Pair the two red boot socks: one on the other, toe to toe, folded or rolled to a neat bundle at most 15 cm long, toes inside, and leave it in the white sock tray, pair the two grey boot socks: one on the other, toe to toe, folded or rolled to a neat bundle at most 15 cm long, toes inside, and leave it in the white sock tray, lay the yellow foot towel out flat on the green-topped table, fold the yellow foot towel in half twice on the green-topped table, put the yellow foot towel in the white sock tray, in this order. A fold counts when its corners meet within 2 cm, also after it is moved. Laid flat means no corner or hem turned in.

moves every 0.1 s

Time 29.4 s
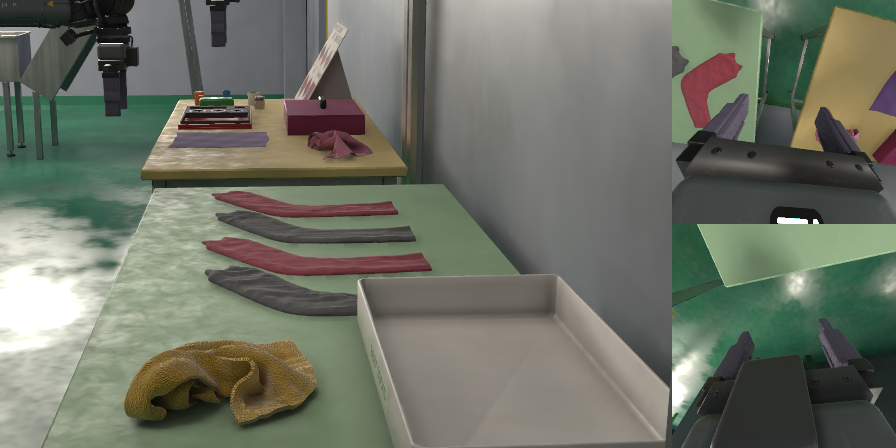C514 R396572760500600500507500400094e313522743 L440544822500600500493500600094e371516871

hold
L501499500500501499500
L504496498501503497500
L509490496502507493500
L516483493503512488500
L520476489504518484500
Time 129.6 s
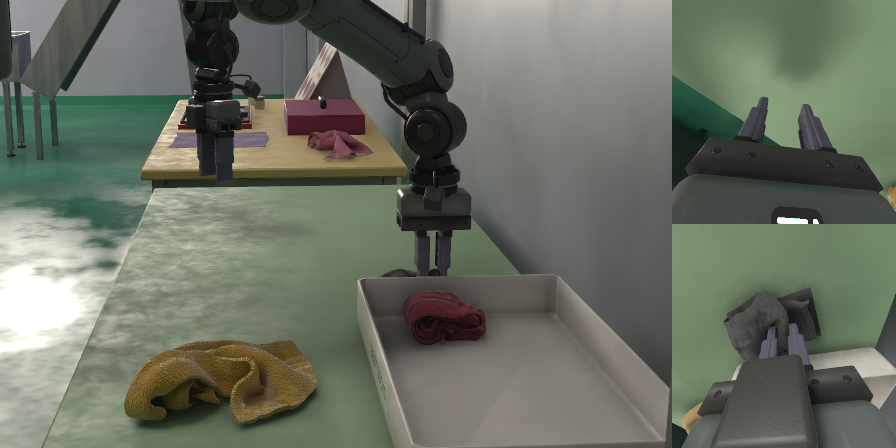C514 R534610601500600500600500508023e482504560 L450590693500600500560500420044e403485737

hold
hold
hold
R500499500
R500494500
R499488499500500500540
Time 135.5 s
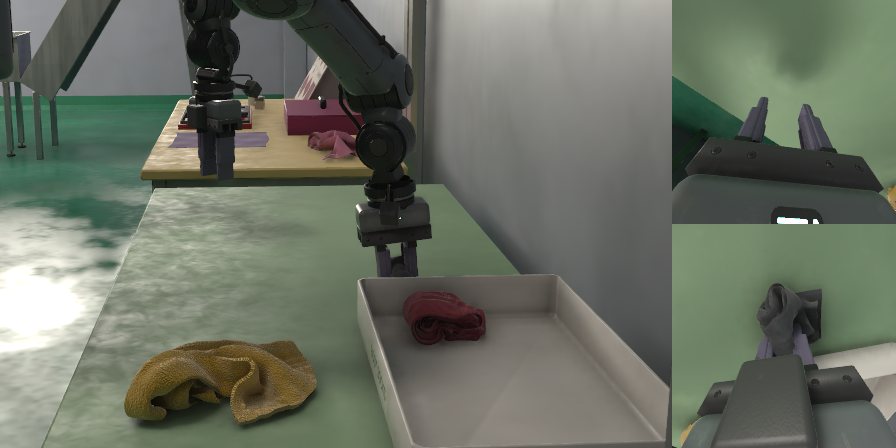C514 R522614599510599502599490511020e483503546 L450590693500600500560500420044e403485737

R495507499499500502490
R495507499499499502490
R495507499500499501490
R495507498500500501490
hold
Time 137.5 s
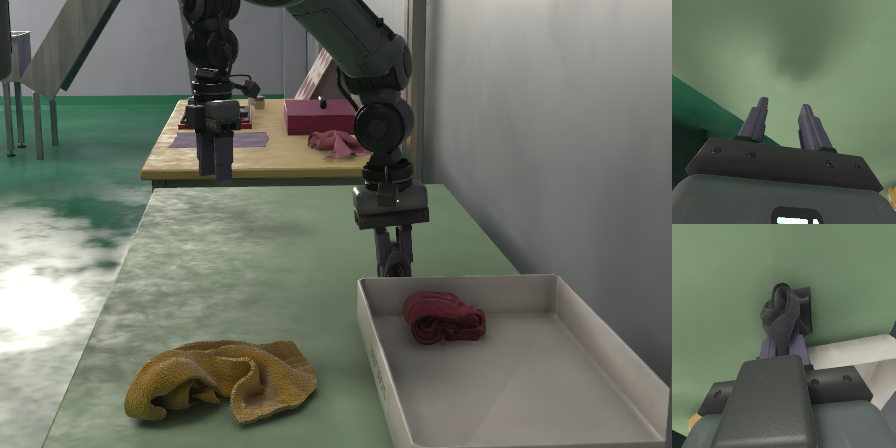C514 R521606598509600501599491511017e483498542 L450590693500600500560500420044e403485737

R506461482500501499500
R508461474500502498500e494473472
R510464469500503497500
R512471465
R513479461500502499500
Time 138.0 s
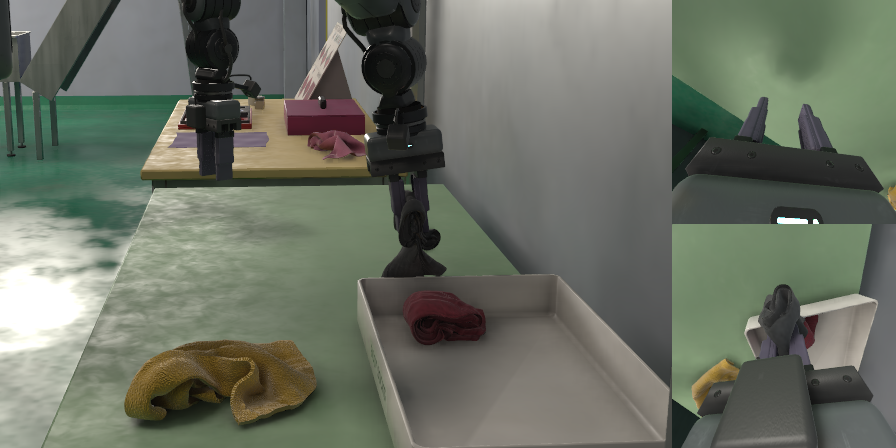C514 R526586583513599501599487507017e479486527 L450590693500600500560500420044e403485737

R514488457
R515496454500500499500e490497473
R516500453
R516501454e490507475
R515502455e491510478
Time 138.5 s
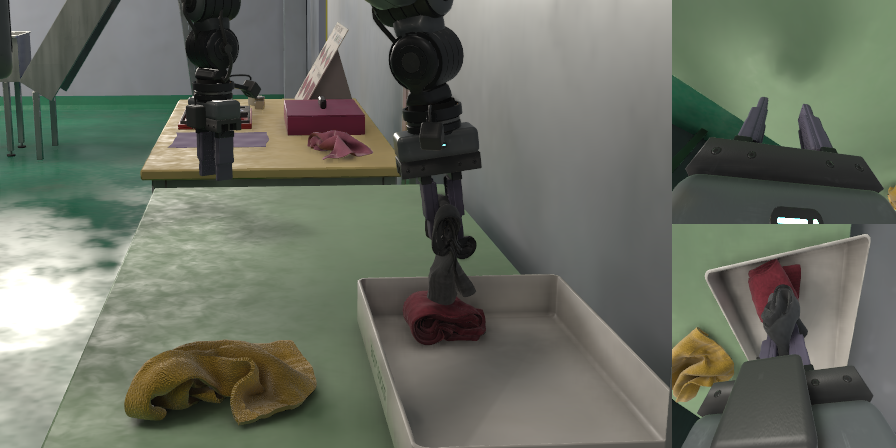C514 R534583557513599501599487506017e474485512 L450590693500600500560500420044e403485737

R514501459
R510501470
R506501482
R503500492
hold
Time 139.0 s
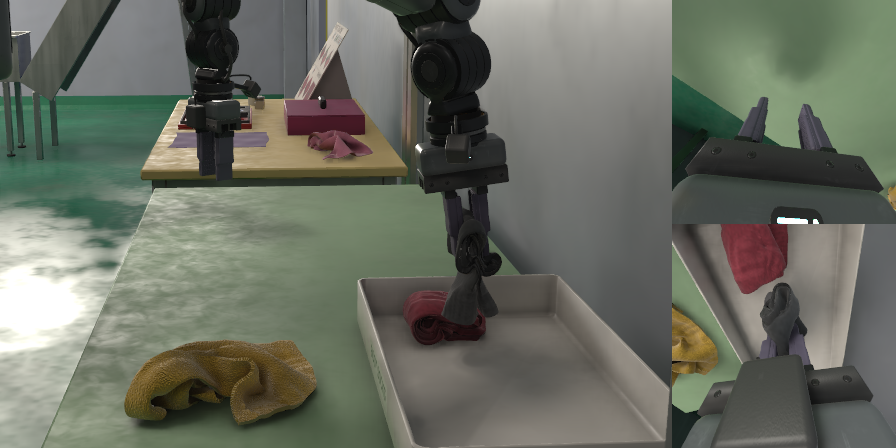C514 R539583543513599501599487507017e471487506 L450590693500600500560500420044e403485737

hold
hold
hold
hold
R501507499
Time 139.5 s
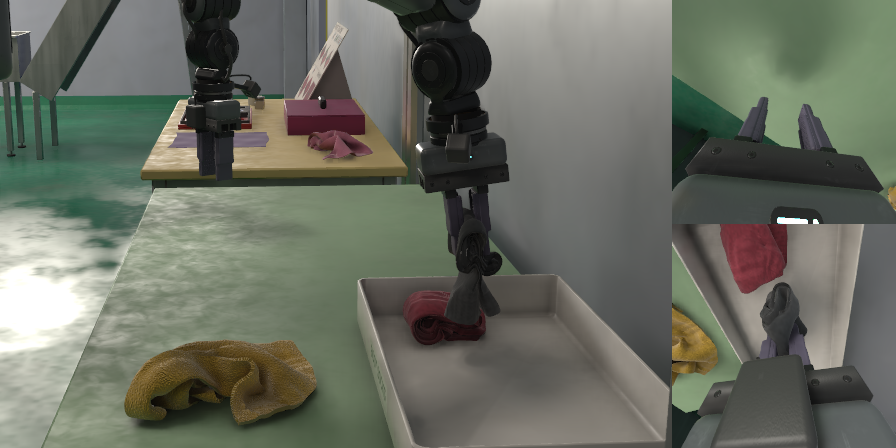C514 R539583543514599501599486506017e471487506 L450590693500600500560500420044e403485737

R501515497
R501526495
R500534493
R496536495
R492534497e499520497
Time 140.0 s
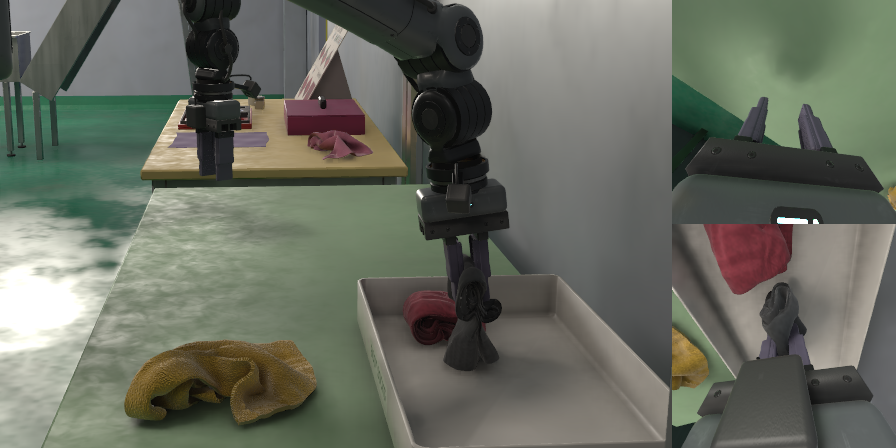C514 R539598541513599501599487506017e472495507 L450590693500600500560500420044e403485737

R489530497500501500500
R486526498500501502500
R486522499500500503500
R487519499500500504500
R489514499500500503500
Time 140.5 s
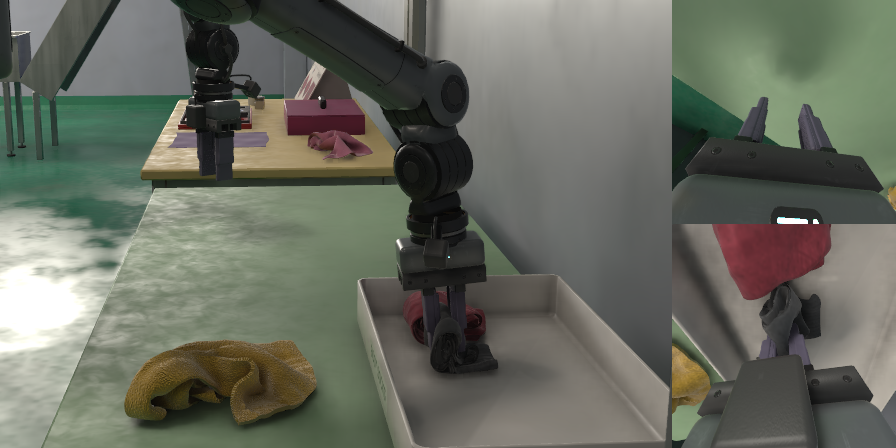C514 R532611540510600501599490506017e472502507 L450590693500600500560500420044e403485737

R492509499499500502512
R492510499499500503500
hold
hold
hold
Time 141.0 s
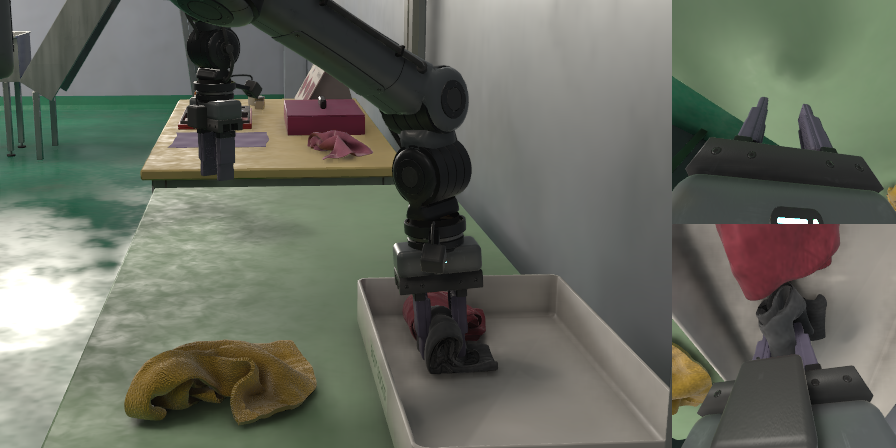C514 R531613540508600501600492506030e472502507 L450591693500600500560500420044e403485737

R497505499500500501497
hold
hold
R497506499499500501496
R496506500
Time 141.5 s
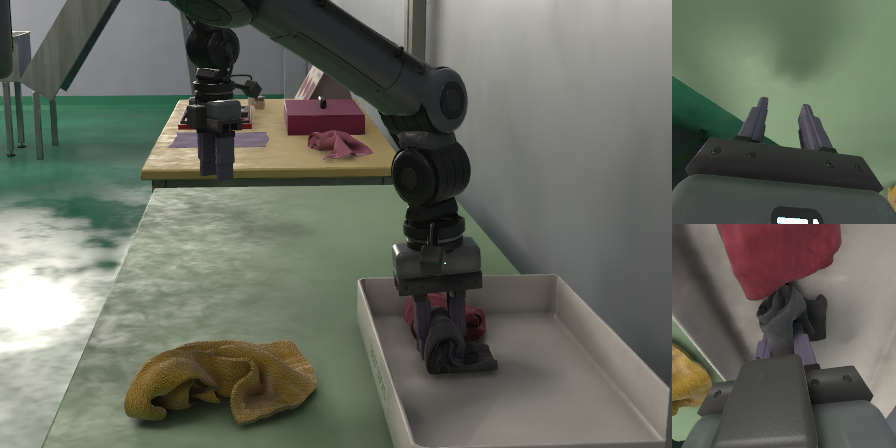C514 R531613540508600501599492506027e472502507 L450590693500600500560500420044e403485737

R495506499500500502531
R496506499
hold
hold
hold
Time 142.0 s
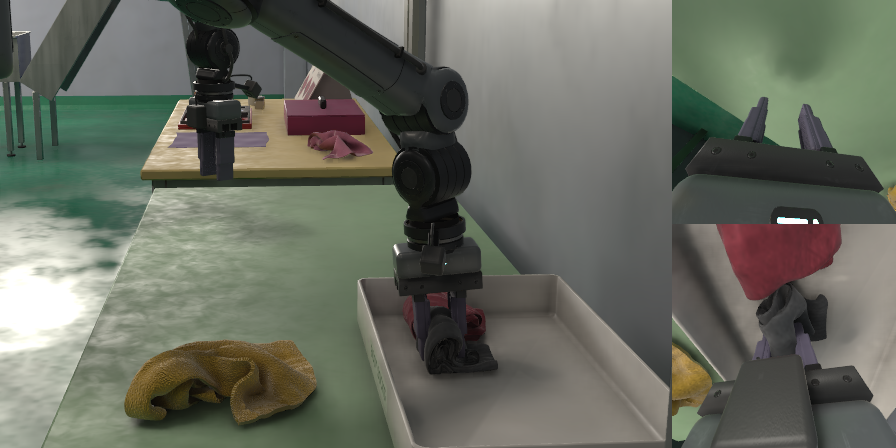C514 R531613540508600501600492506036e472503507 L450590693500600500560500420044e403485737

hold
hold
hold
R499503500499500501529
hold
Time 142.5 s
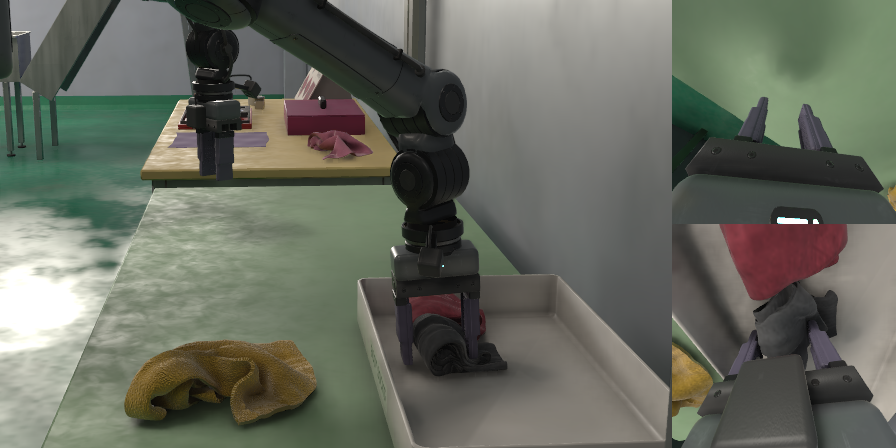C514 R530613540507600501600493506072e472503507 L450590693500600500560500420044e403485737

R499503500
hold
hold
hold
R499496500 L503500495500495500516
R499488500 L508500489500488500500
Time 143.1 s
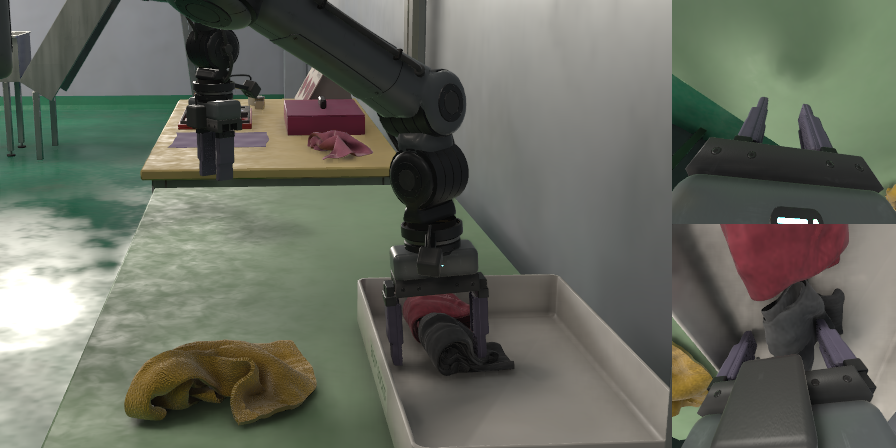C514 R530613540507600501600493506087e472502507 L450590693500600500561500421044e404485736

R500476499 L516500480500479500500
R499467501500500500460 L523499472500471500500
R495466506500502500460 L526498467500466500500
R489471513500505501460 L527499465500464500500
R479481525500508501500e499489499 L526499465500463500500e530507471
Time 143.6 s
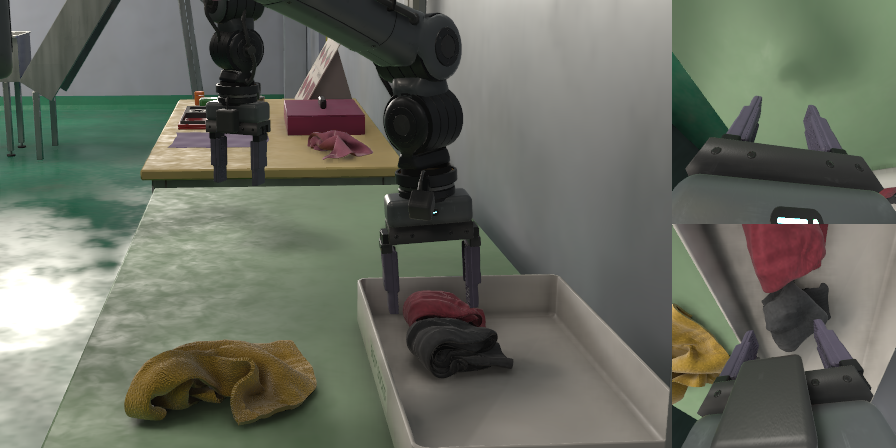C514 R528598541507600500600493503081e469496502 L461590679500600500592500460060e418489725

R472490534501511501470e502493503 L527499466500463500500e527506471
R468495538501512502500 L526499467500464499500e525508470
R467496539500513502500 L524499469500467500500e522503471
R466497540500513502500 L518499476500475500500e517496474
R466497540501513501500 L512499485500483499500e510496483
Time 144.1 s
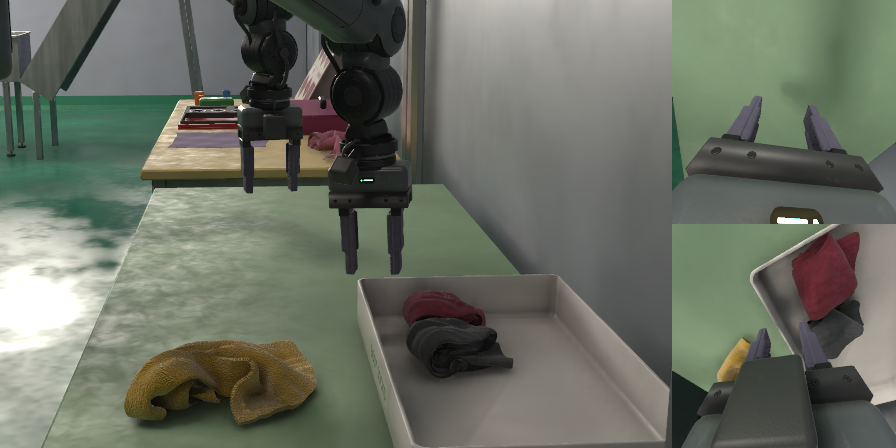C514 R510593563505600499598495479044e472494507 L476589659500600500596500528060e431491709

R466497540501514501500 L506500493500491499500
R466497540501514502500
R467497540501513502500 L500500501
R466496540500513502500e512499530
R466496540500514502500e512497533
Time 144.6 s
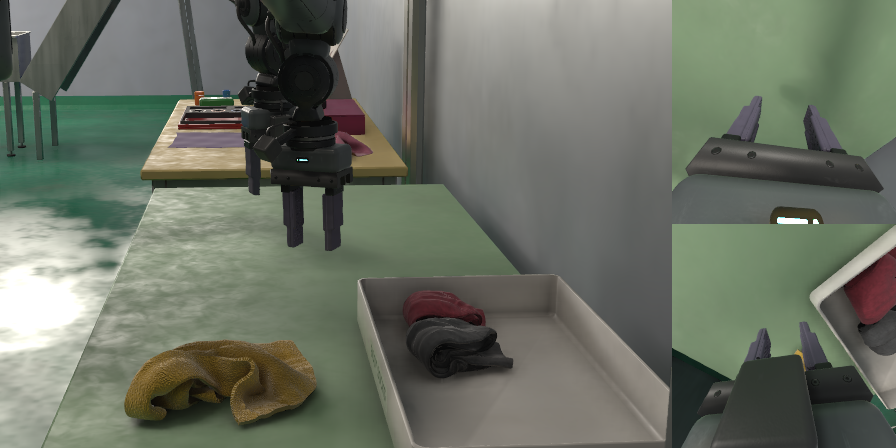C514 R491591585502600499589498455044e478495519 L477589658500600500593500536060e432491707

R467496539501514501500e510492536
R468497537501513501500e508493537
R471497534501511502500e506498534
R479498525500508501500
R487498515500506501500
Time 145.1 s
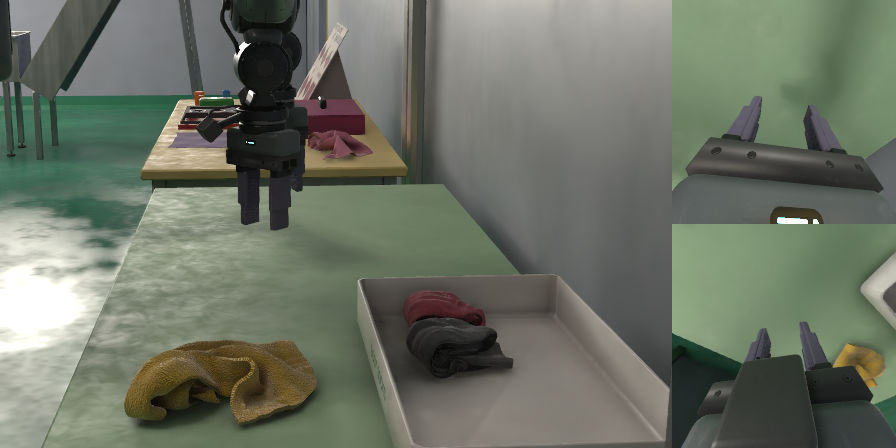C514 R475589605501600500577499436044e482493538 L477589658500600500593500536060e432491708

R494499507
hold
hold
hold
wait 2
R500500499
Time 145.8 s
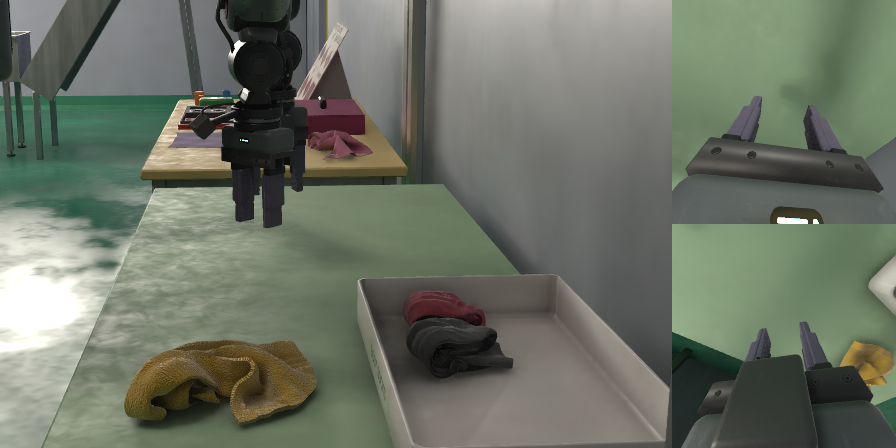C514 R474589606500600500575500434044e482493539 L477589658500600500593500536060e432491708

hold
hold
hold
B499497499
B498489495
B497478490
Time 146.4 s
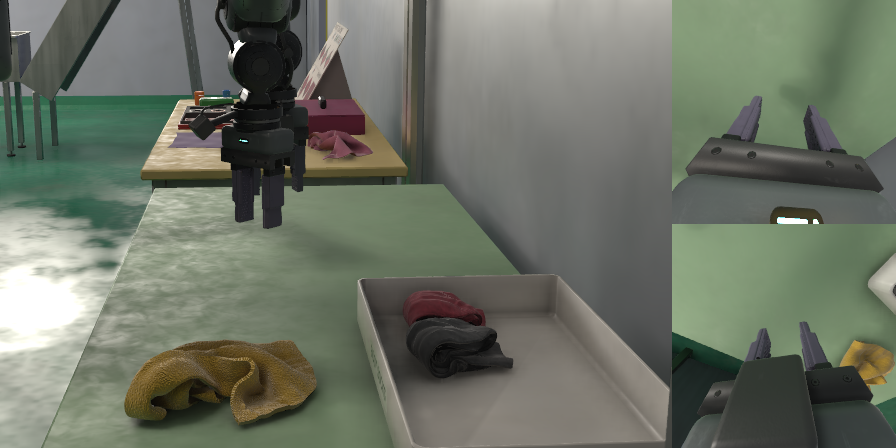C514 R474589604500600500575500434044e482493536 L477589656500600501594499535060e433491705

B495467484
B492458480
B490450476
B489444473
B489440471
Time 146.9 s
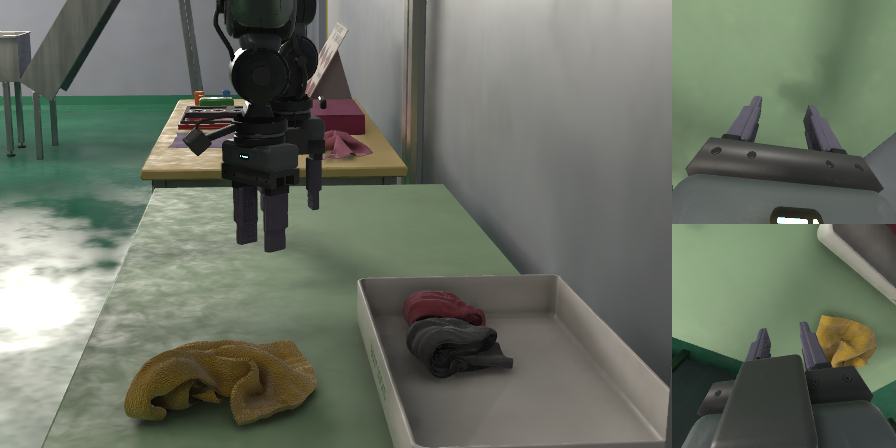C514 R476589571500600500569500428044e479493503 L485589622500600500596500527060e444491675

B489438470
B488438470
B488440471
B489443473
B491449476
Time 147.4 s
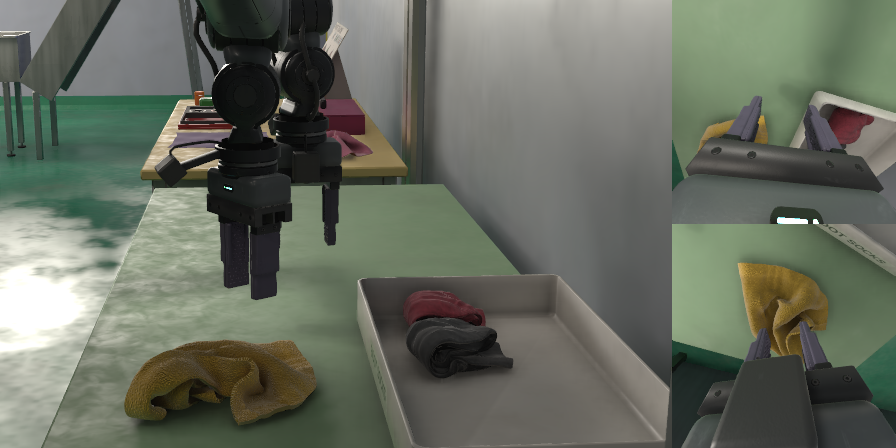C514 R476589523500600500560500420044e471493456 L490589573500600500599500516060e455491631

B493457479
B494466483
B496476489
B498487494
hold
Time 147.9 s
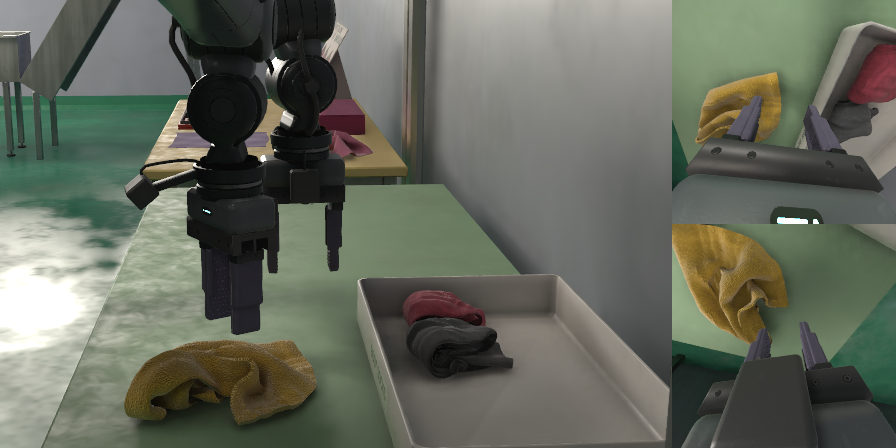C514 R474589500500600500556500417044e465493433 L490589549500600500599500511060e459491609

hold
hold
hold
hold
hold
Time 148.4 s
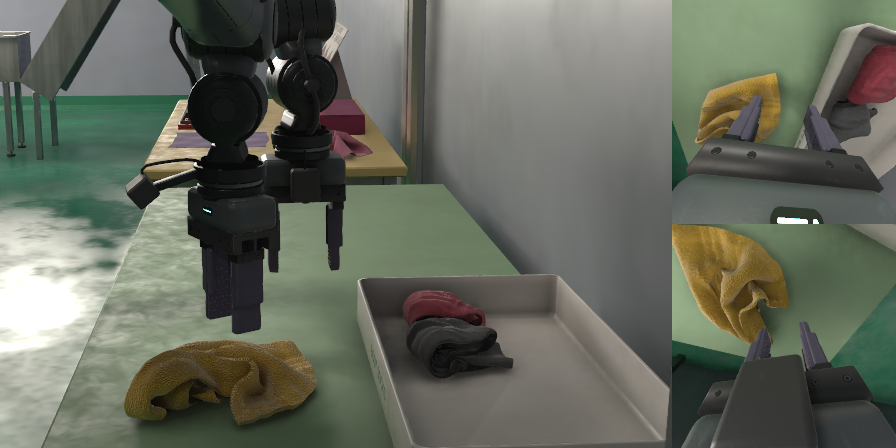C514 R474589501500600500556500417044e465493434 L490589550500600500599500511060e459491610

hold
R502506500501500501488 L500505498500498501472
R504514500502501501500 L499510496499495502500
R507525500504502502500 L499519492499492504500
R509534501506502504500 L499526490499489505500
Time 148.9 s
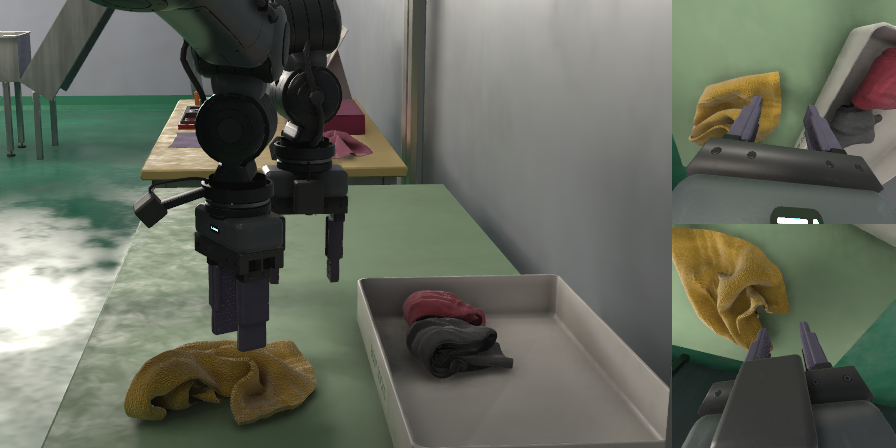C514 R475596501497600503555504416041e465498433 L490594548497600499598503518053e460495607

R509533500506502503500 L498530488499487505500
R506528501505502502500 L498530489498487505500
R503523502e500511502 L498529491498491504500
R501519502 L498526495499495503500
R500517502 L498522497500498501500
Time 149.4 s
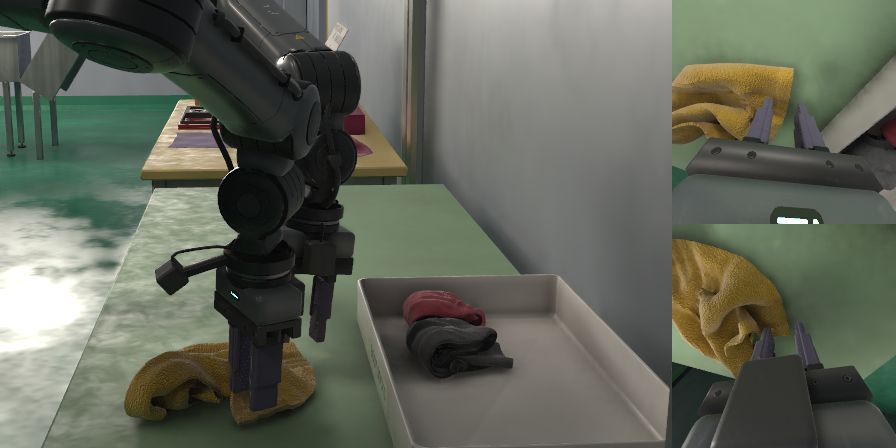C514 R478610502494599510552512416032e464507432 L489610543488599496592512536032e461508601

R499517501 L498519499
R498513501 L498514499
R499508502 L499508500
R500503501 L500503500
hold
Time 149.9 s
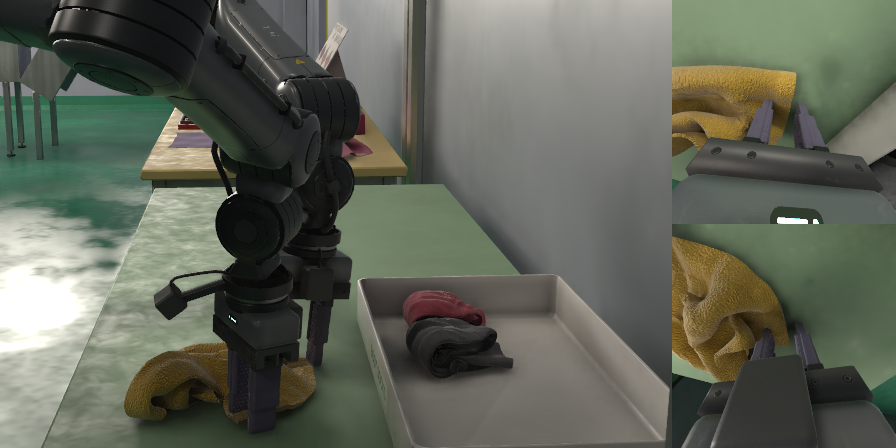C514 R478616502494599510552512416032e465510434 L488616542489599496592512536032e461511599

R501503501501500500494 L500503500500500500494
hold
hold
hold
hold
hold
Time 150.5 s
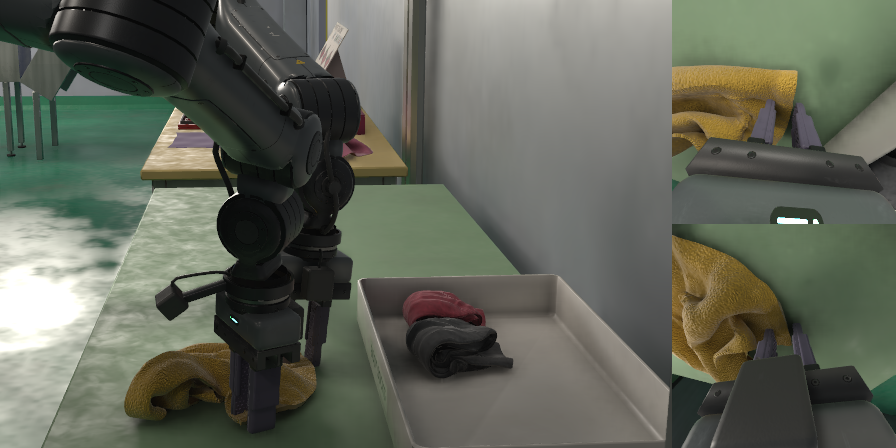C514 R478616502494599510552512415026e465510434 L488616542489599496592512537026e461511599

R499502503501500500494 L499502500500500500492
R498502504 L497502499
R497502504501500500492 L496502499500500501494
R496502505 L495502500e500497499
R496502505500500501493 L494501500500500500494
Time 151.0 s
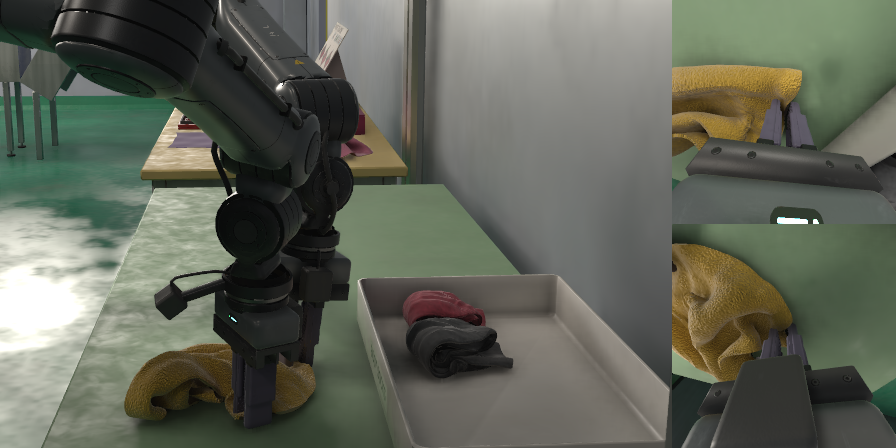C514 R478616504494599511552512415007e465511434 L487616542488599496592512537006e461511599

R494502507500500501493 L491501498500500500494
R494503505 L492502498
hold
hold
hold
R497496500 L498495500
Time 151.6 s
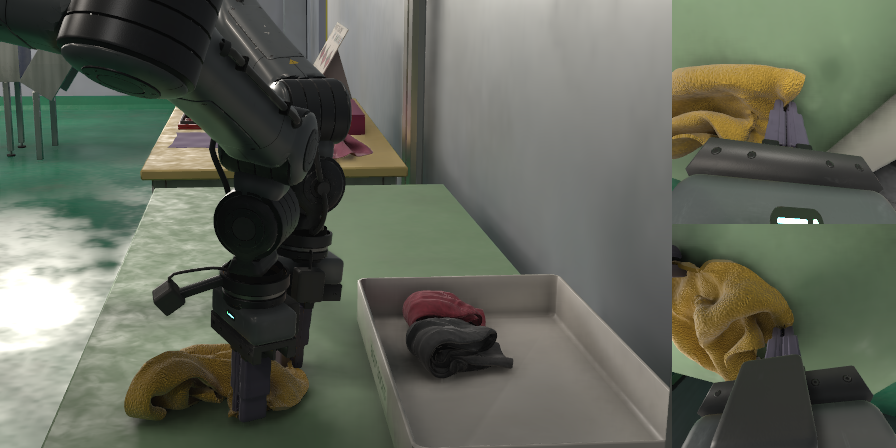C514 R477616505494599511552512415004e465511436 L486616541489599496592512537005e461511600

R497488500 L498487500
R498476500 L499475500500500500495
R501464500e500477494 L501465500
R502458500500499500500 L501458500
R501457500500498500500 L500457500500501500500e500472507
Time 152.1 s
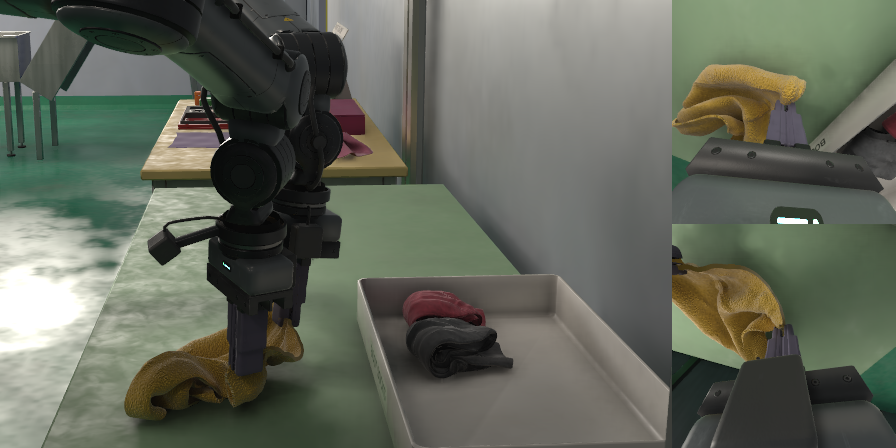C514 R476603505494599511552512416004e465502433 L485603541489599496592512537003e461502603

R502457499499493499500 L501456500500504499500e499461503
R505456498498487497500 L503456500501507497500e498461499
R509455498498479496500e498461505 L505455499501511496500e496463498
R511454497497472495500e496454509 L506454498501515495500e493456495
R513454497496470494500e493451510 L507454498502517494500e491456494
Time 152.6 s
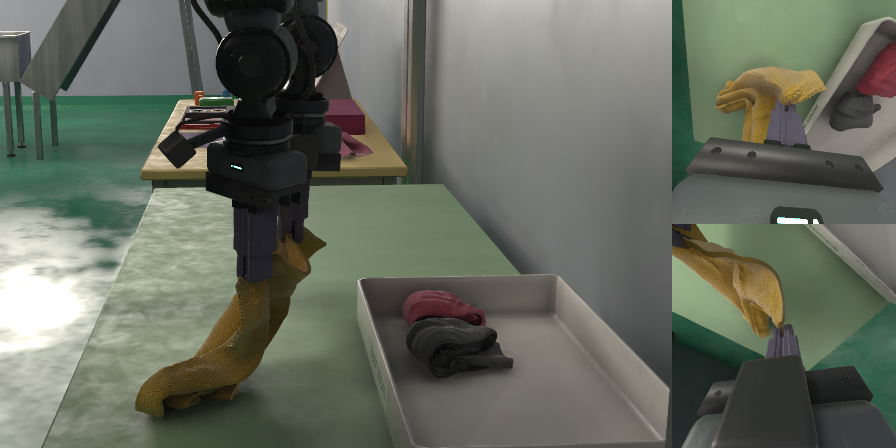C514 R479578504497600507573507432004e463482433 L487578541494600497597507524003e459480603

R513454497496469494500e489452510 L507454498502517493500e491463495
R514455498497470495500e488459506 L507455498501516493500e488466498
R515455498497472494500 L509455498501514494500e484460495
R520457497497477493500e485467504 L514457499501509494500e484464493
R524459495498483493500e483466504 L517459499501504493500
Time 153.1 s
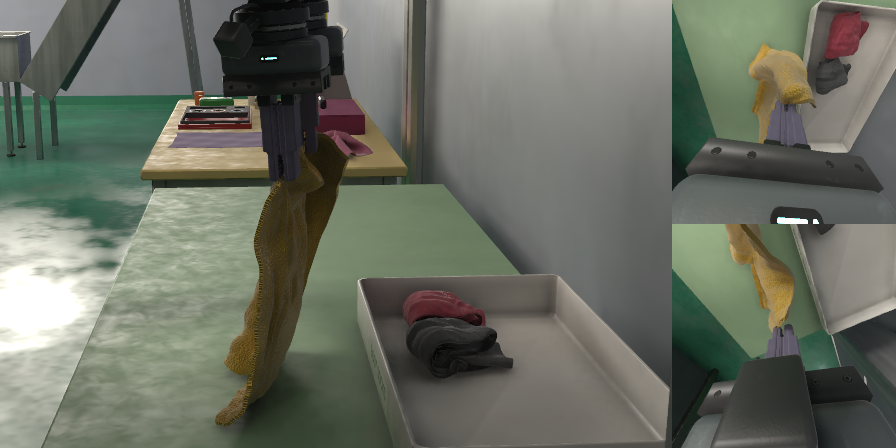C514 R489550503508600501599492485004e456460436 L492550540507600500600493494002e452459601

R528461494499489493500e485474503 L521461499500500492500
R531463495499493493500e489482502 L524463499500496492500
R533465495499495492500e491486503 L526465499500495492500
R534466495500496492500e492488503 L528466499500495492500e488480486
R536474495500496492500e496492505 L530473500500496492500e490484485
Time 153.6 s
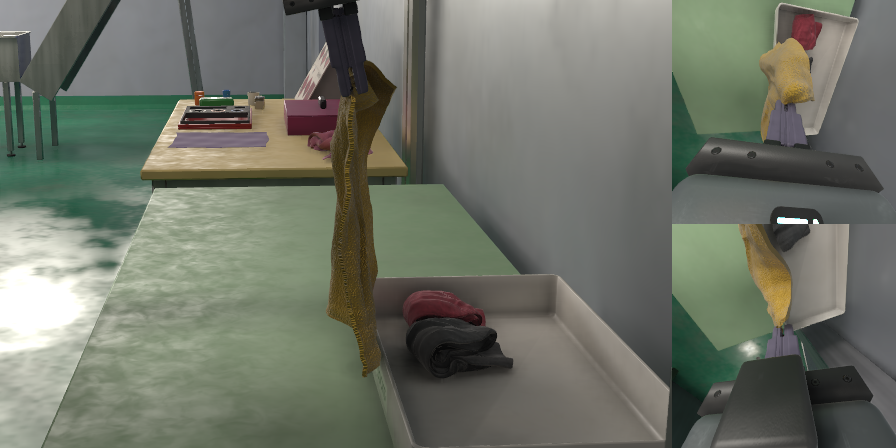C514 R506530500522598502598478500004e450449438 L506530539521598501598479500002e446449596

R538482495499497492500e500496507 L534481501500497492500e497494487
R541488496500498492500e504500509 L537489502500497492500e502502488
R542492497500498492500e508506508 L539493501500497492500e506509489
R540495496500498492500 L538495501500498492500
R537496497500498493500 L534495501500499492500
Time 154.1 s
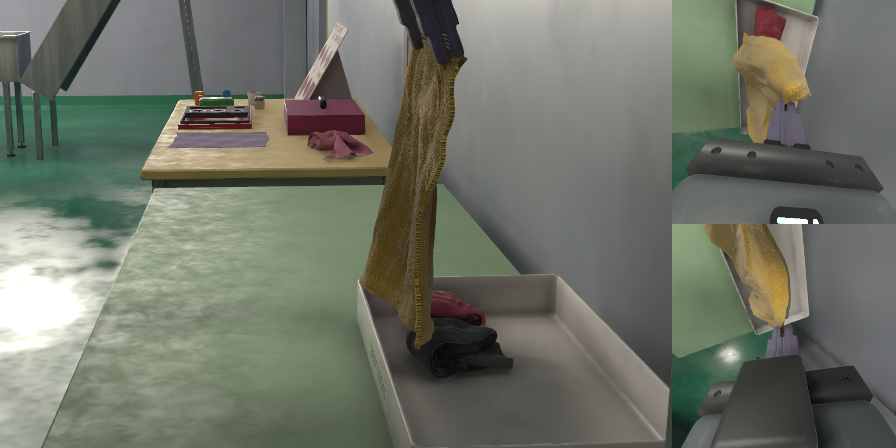C514 R526523497534594502594466504004e452450442 L524523540533594502594467505002e447450588

R528497498500499495500 L525496501500499494500
R516498499500500497500 L515498501500499496500
R507499499500500498500 L507499501
R502500500 L502500500
hold
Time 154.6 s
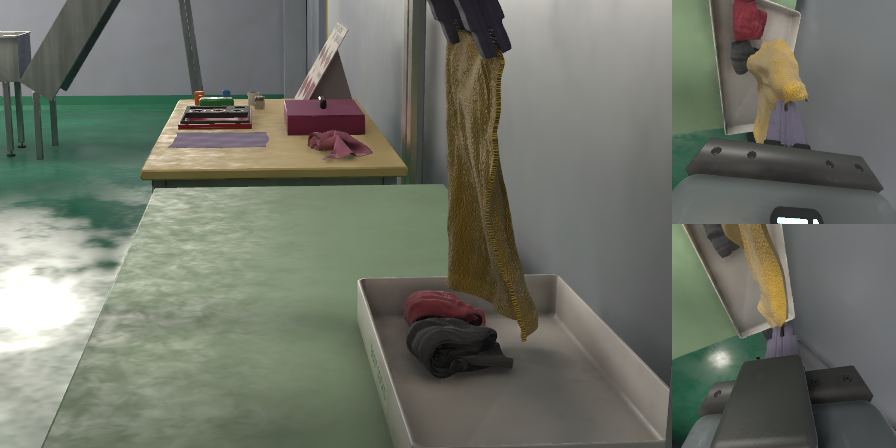C514 R537522496540591503591460506004e454452445 L534522540540591503591460506002e449452586

hold
hold
hold
hold
R500500501
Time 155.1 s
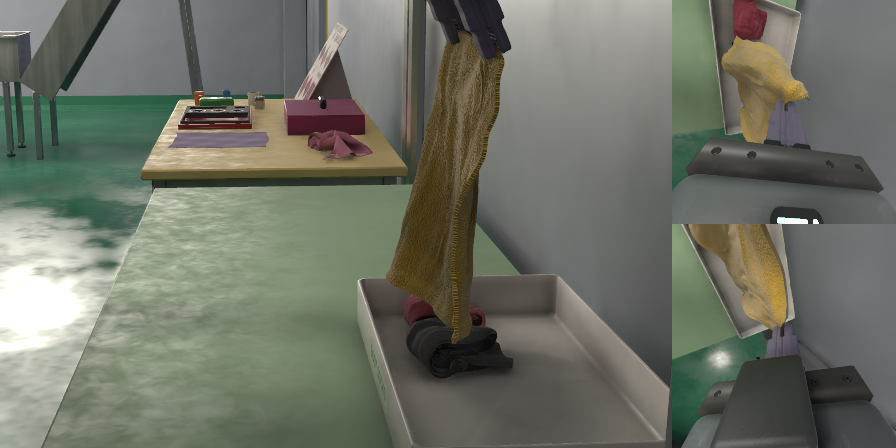C514 R537522496540591503591460506004e454452445 L534522540540591503591460506002e449452586

hold
hold
hold
B500501500
B500506500
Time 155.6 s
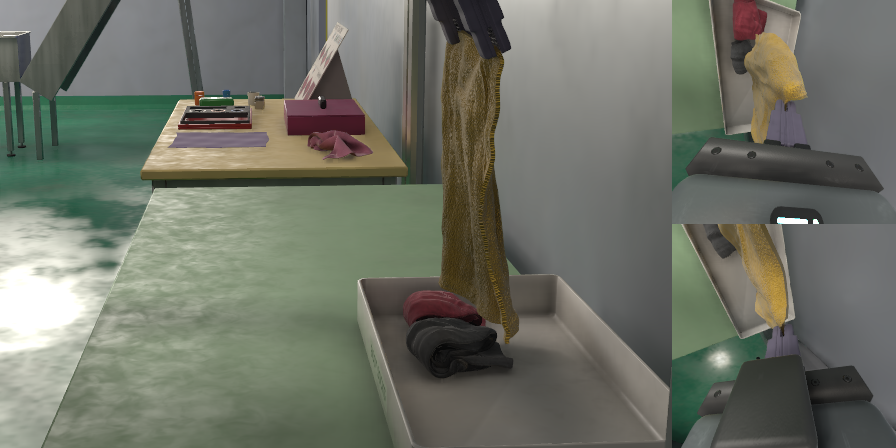C514 R537522497540591503591460506004e454452445 L534522540540591503591460506002e449452586

B500514500
B501524499
B501533499
B502541499
B502547499
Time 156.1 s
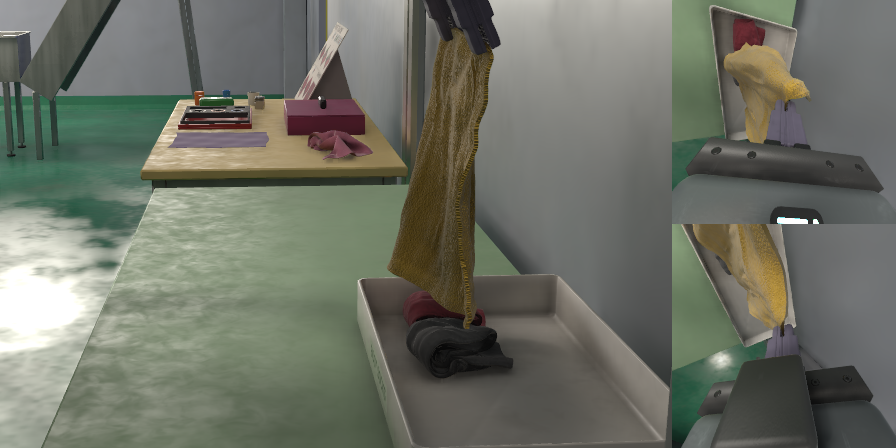C514 R536522508540591503591460506004e453452459 L533522552540591503591460506002e448452600

B502553499
B502559498
B502563498
B502566499
B502567499
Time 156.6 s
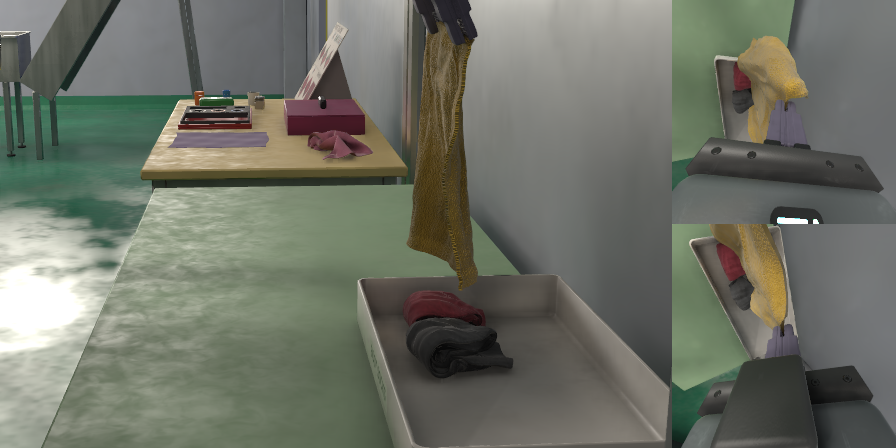C514 R535522540540591503591460505004e452452492 L532522583540591503591460505002e448452633

B502567498
B502565498
B502563498
B502559499
B502554499
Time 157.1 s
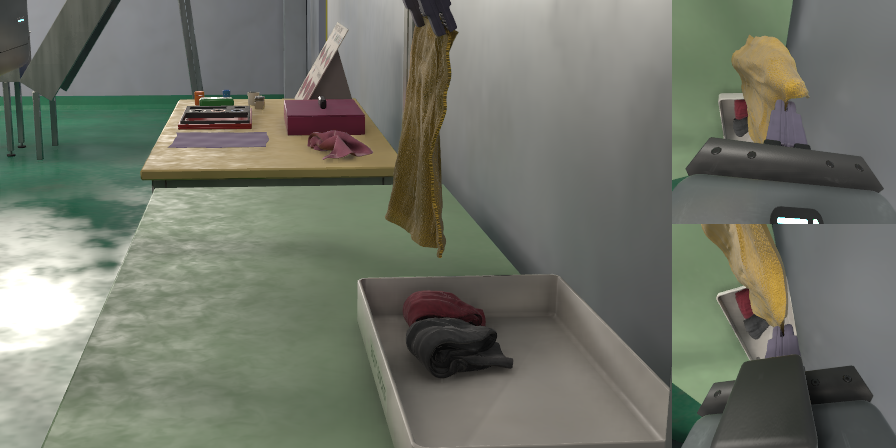C514 R534522579540591502591460504004e450452528 L531522622540591502591460504002e447452669

B502548499
B501541499
B500533499
B500524499
B500515499
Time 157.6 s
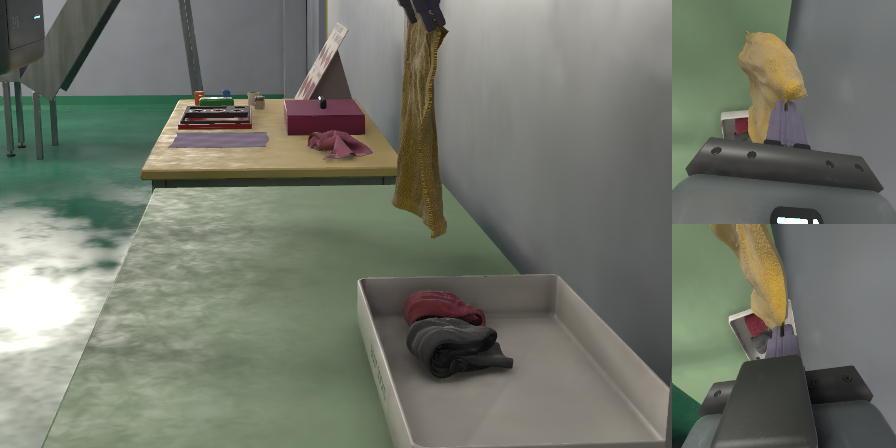C514 R533522599540591502591460504004e450452549 L531522642540591502591460504002e447452690

hold
hold
hold
hold
hold
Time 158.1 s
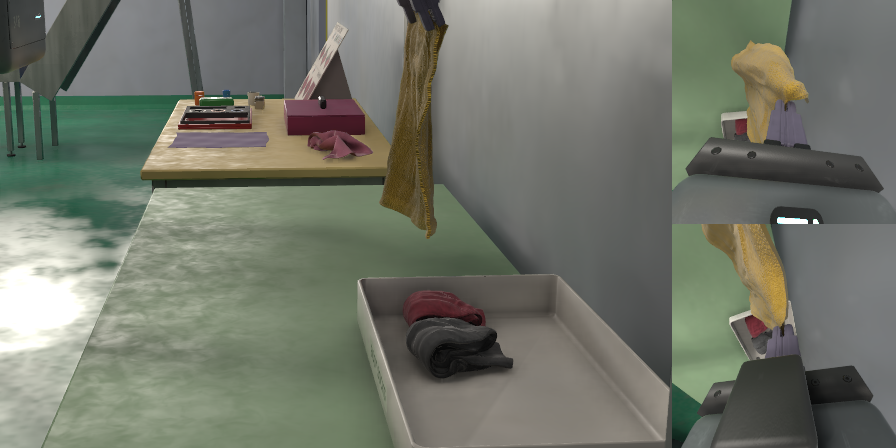C514 R533522600540591502591460504004e449452550 L531522644540591502591460504002e447452691

hold
hold
hold
L500500502500500500509
L500500505
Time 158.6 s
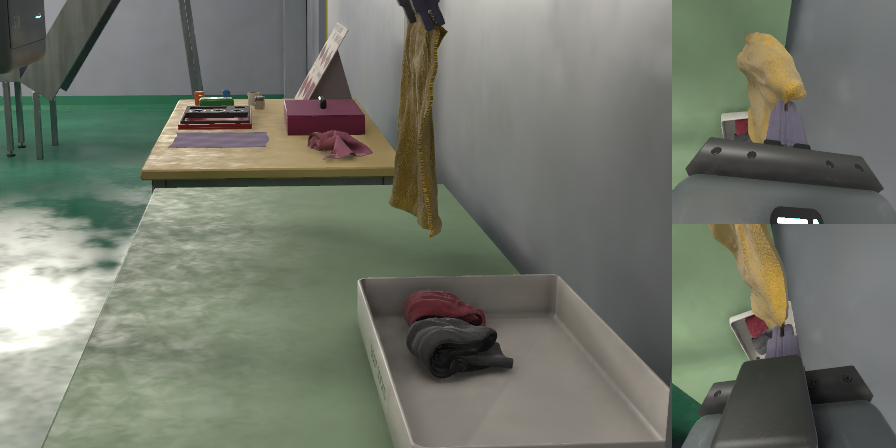C514 R533522601540591502591460504004e449452550 L531522644540592502591460504002e447452691

L500500510
L499500513500500499509
L499500515
L499500516500500500509
L499500517
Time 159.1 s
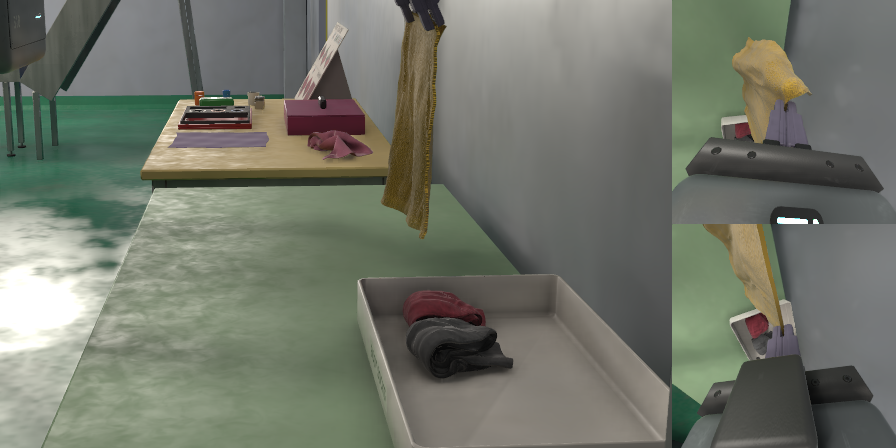C514 R533522601540591502591459504003e449452550 L530522651541591501591459504004e446451699

R500500499500500500495 L499500517
L500500517
L500500517
L500500514
L500500511
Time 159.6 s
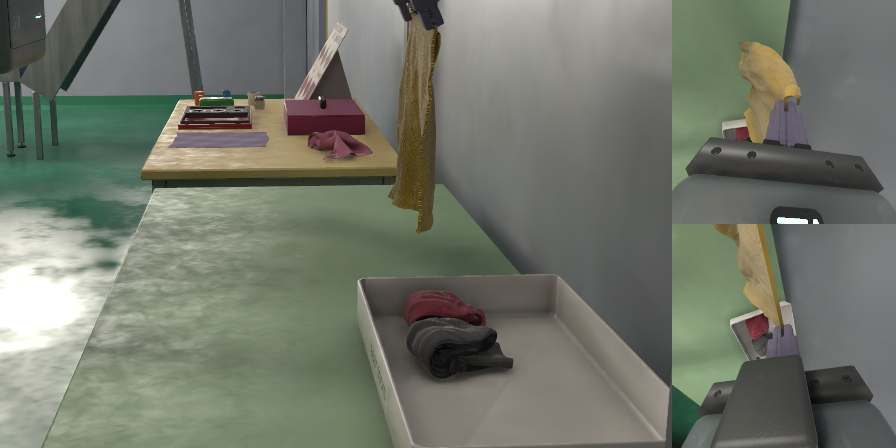C514 R533522602540591503591459504002e449452550 L530522657541591501591459504003e445451705

L500500507
hold
hold
hold
hold
